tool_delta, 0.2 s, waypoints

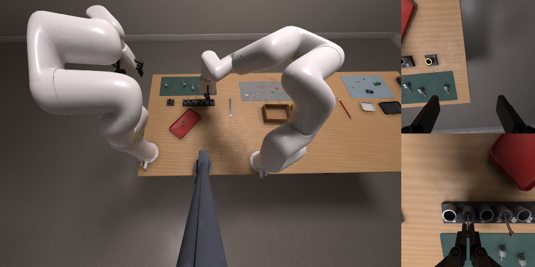R 39 707 554, 0 100 0, -100 0 -1, 4. L -370 553 578, 0 100 0, -100 0 8, 89. Camera 783, 0 93 37, 100 0 0

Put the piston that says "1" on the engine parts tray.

R500500489500500500496
